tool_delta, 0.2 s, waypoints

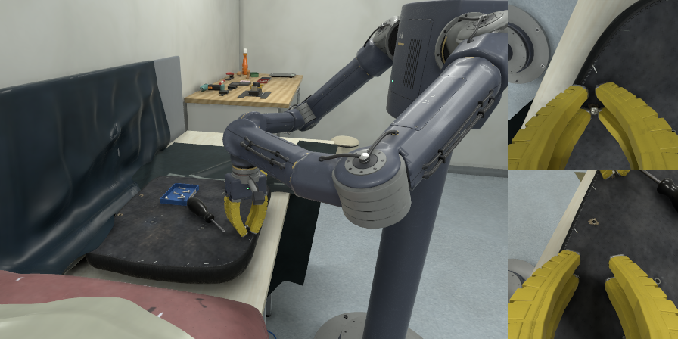R -2 468 954, 2 64 -77, -100 -2 -4, 31. L -15 483 740, 1 100 -4, -91 -1 -42, 8. Camera 563, 0 39 92, 100 -1 0

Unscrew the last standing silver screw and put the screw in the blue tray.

R496500504501500501499 L501493504503501448506
